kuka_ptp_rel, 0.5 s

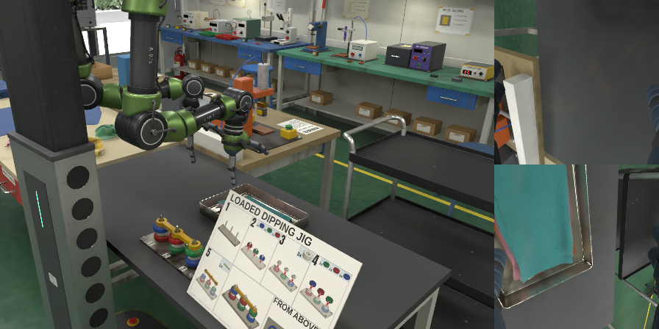R joints 2 -15 112 0 -106 5, 414 -242 203, 50 -8 -86, 86 -11 50, 126, tips 0 -75 145, 12 74 147, -12 74 147. L joints -36 0 97 5 -105 29, 443 -13 203, 50 -7 -86, -86 11 -51, 126, tips 0 75 146, 12 -74 147, -12 -74 147. Torso joints 840. Base. Camera -624 -1131 814, 69 60 -41, 66 -75 2

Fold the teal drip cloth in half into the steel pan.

R: PTP_REL {A1 -13.91, A2 -1.64, A3 2.65, A4 2.40, A5 -0.13, A6 13.99}
L: PTP_REL {A1 9.45, A2 -8.27, A3 9.68, A4 -1.72, A5 -1.85, A6 -9.27}
